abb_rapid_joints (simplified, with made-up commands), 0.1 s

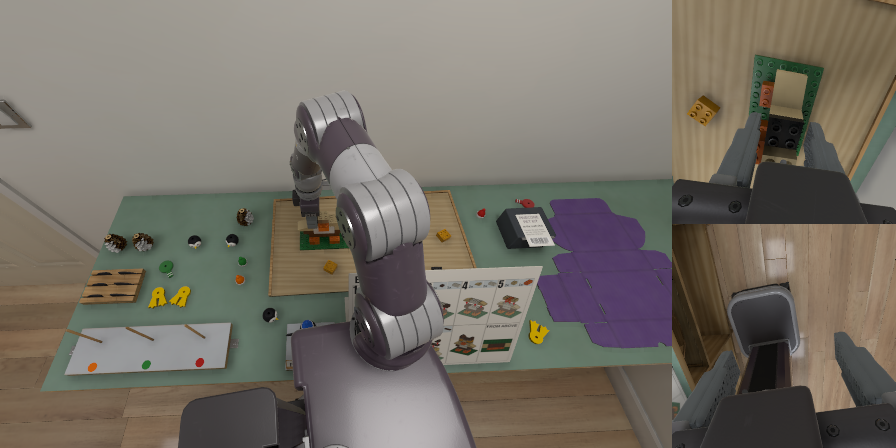R joints -5 -5 41 121 0 24 5, 306 -166 239, 0 0 -100, 0 -100 0, 94. L joints 104 32 43 77 0 27 69, -37 584 122, 0 1 -100, 11 99 1, 44. Torso joints 805. Base. Head 81 57. Camera -49 72 868, 9 54 -84, 99 -16 0
T_ROB_R: MoveAbsJ [-5.0,-5.2,40.6,120.6,0.0,24.1,4.9], v10, fine, tool0;
T_ROB_R: g_MoveTo 94.0;
T_ROB_L: MoveAbsJ [103.9,32.1,43.0,77.0,0.3,27.3,69.5], v10, fine, tool0;
T_ROB_L: g_MoveTo 43.9;
Set_torso [804.9];
Set_base [0.0,0.0,0.0];
Set_head [80.9,56.9];

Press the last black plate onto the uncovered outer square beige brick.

T_ROB_R: MoveAbsJ [-4.9,-5.2,40.6,120.6,0.1,24.0,4.9], v10, fine, tool0;
T_ROB_L: MoveAbsJ [103.8,30.2,42.6,78.2,0.3,28.5,69.6], v80, fine, tool0;
Set_base [-0.1,-0.1,0.0];
Set_head [80.7,56.8];
